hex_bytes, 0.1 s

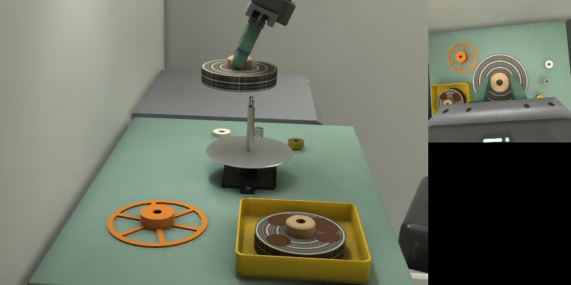R 46 226 1021, -38 92 3, 8 0 100, 39. Camera 441, 1 34 94, 100 -2 0

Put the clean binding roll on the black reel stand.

7998018328037F77F5BB8
